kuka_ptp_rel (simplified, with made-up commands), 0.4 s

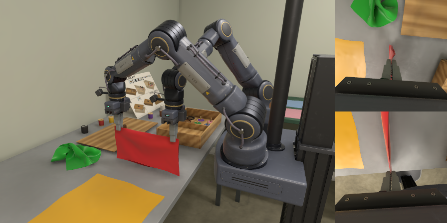R joints -51 54 10 86 -21 60 73, 313 190 157, 0 0 -100, 0 -100 0, 2. L joints -1 44 6 76 -27 66 18, 564 190 157, -1 0 -100, 0 -100 0, 2. Torso joints 529. Base. Camera -9 913 510, 41 -86 -30, -90 -43 1

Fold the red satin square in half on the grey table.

R: PTP_REL {A1 2.67, A2 -1.47, A3 -0.11, A4 7.08, A5 -2.18, A6 -5.51, A7 0.55}
R: GRIP(3.0)
L: PTP_REL {A1 -2.72, A2 2.99, A3 -0.62, A4 1.01, A5 -0.82, A6 -3.13, A7 3.97}
L: GRIP(2.9)
